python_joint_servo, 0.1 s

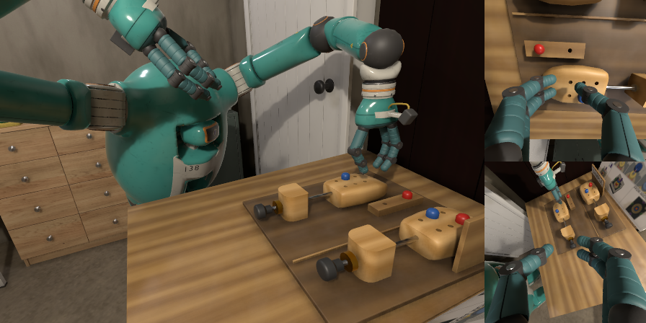R joints 118 102 -53 115 -48 70 -81, 449 -191 1130, 29 63 -72, 70 -65 -28, 36, tips 0 -27 146, 12 26 147, -12 26 146. L joints 136 50 -105 76 -64 77 -70, 604 114 914, 3 -1 -100, -47 -88 -1, 28, tips 0 23 145, 12 -22 146, -12 -22 147. Torso joints 370. Base. Camera 789 -464 1160, -66 65 -37, 72 69 -8
right.servo_j([2.057, 1.780, -0.932, 2.010, -0.844, 1.221, -1.419])
right.gripper.move(0.036)
right.move_thumb(0.000, -0.027, 0.146)
right.move_index(0.012, 0.026, 0.147)
right.move_middle(-0.012, 0.026, 0.146)
left.servo_j([2.381, 0.869, -1.836, 1.320, -1.110, 1.347, -1.223])
left.gripper.move(0.028)
left.move_thumb(0.000, 0.023, 0.145)
left.move_index(0.012, -0.022, 0.146)
left.move_middle(-0.012, -0.022, 0.147)
torso.move(0.370)
base.move(0.000, 0.000, 0.000)

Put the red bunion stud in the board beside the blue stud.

right.servo_j([2.055, 1.780, -0.933, 2.010, -0.844, 1.220, -1.420])
right.gripper.move(0.035)
right.move_index(0.012, 0.025, 0.147)
right.move_middle(-0.012, 0.025, 0.146)
left.servo_j([2.341, 0.800, -1.844, 1.126, -1.083, 1.385, -1.347])
